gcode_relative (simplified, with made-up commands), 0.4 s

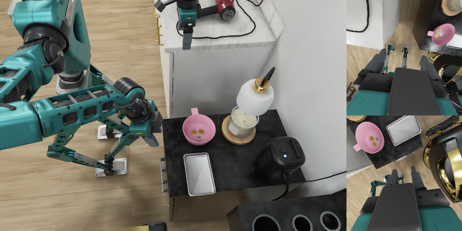R 329 -390 230, 24 -8 -97, -25 -97 1, 37. L 463 -45 314, 0 0 -100, 0 -100 0, 94. Camera 340 -714 868, 7 52 -85, 99 -11 2

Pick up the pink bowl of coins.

T1 G91 G1 X29.2 Y13.5 Z-60.8 A-0.5 B-11.0 C-10.9 S37.3
